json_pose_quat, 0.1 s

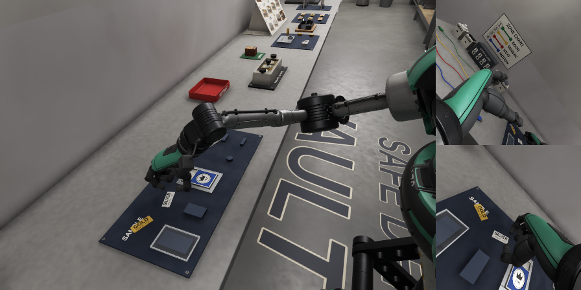R 595 24 25, 0 0 -100, 98 18 0, 15, tips 17 26 107, 17 68 108, 6 44 74, -10 40 66, -21 39 60. L 354 458 285, 71 -71 -1, -71 -71 3, 96, tips 15 12 123, 21 -106 124, 4 -106 125, -13 -107 122, -28 -104 102. Base. Camera 273 426 523, 35 -73 -59, -92 -40 -5
{"right": {"position": [0.595, 0.024, 0.025], "rotation": [0.000, -0.640, -0.769, 0.001], "gripper": 0.015, "thumb": [0.017, 0.026, 0.107], "index": [0.017, 0.068, 0.108], "middle": [0.006, 0.044, 0.074], "ring": [-0.010, 0.040, 0.066], "little": [-0.021, 0.039, 0.060]}, "left": {"position": [0.354, 0.458, 0.285], "rotation": [0.279, 0.661, -0.262, 0.645], "gripper": 0.096, "thumb": [0.015, 0.012, 0.123], "index": [0.021, -0.106, 0.124], "middle": [0.004, -0.106, 0.125], "ring": [-0.013, -0.107, 0.122], "little": [-0.028, -0.104, 0.102]}, "base": [0.000, 0.000, 0.000]}

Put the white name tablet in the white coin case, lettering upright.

{"right": {"position": [0.601, 0.035, 0.020], "rotation": [0.000, -0.609, -0.793, 0.001], "index": [0.017, 0.068, 0.107]}}
